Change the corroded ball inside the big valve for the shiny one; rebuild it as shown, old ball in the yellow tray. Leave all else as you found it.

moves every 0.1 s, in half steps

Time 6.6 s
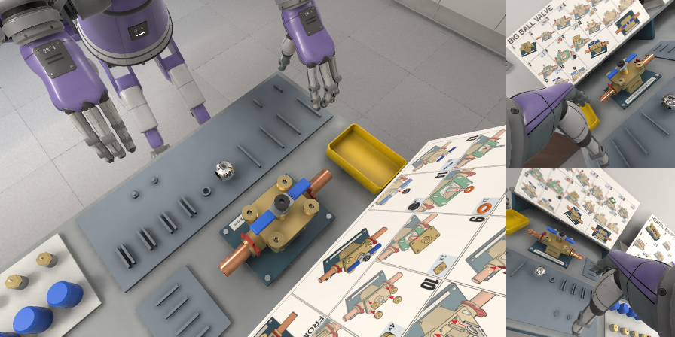C562 R445596322500600500555500416096t515488623i521606624m504606625r487607622e363572320 L523609354500600500445500584096t515512623i521394624m504394625r487393622e546591433

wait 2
R500502500 L500502500
Re497494500 Le499494504
hold
Re494488501 Le499488509
Re493486503 Le499486509
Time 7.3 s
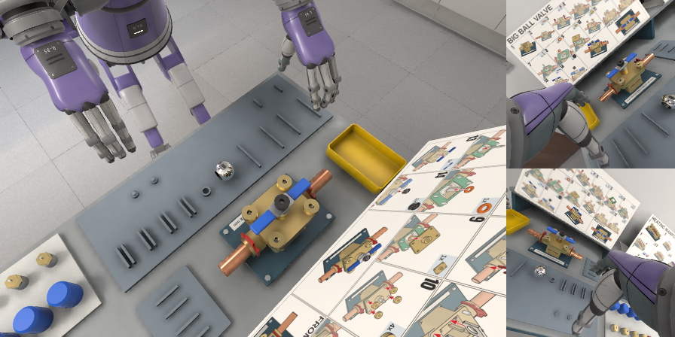C562 R445596322500600500555500416096t515488623i521606624m504606625r487607622e362571320 L523610354500600500445500584096t515512623i521394624m504394625r487393622e546590434

Re492482504 Le498480510
R500504500e493484503 L500504500e498482510
Re493480503 Le496480512
Re492476504 Le496478512
Re492476504 L500504500e496476512
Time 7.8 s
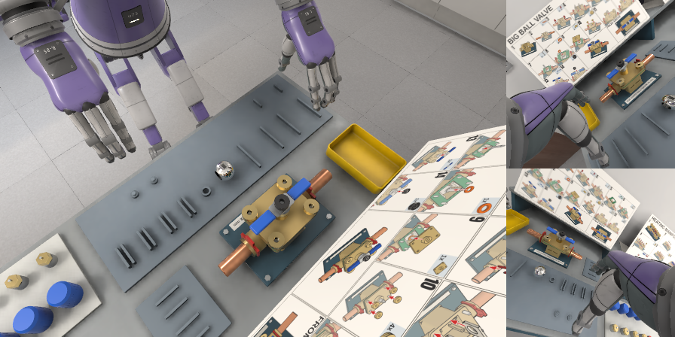C562 R445596322500600500555500416096t515488623i521606624m504606625r487607622e360565321 L523609354500600500445500584096t515512623i521394624m504394625r487393622e545584437

Re492478504 Le496476512
Re492478504 Le495476511
Re492474504 Le495474511
Re494474505 Le495472511
Re494476505 Le495474511
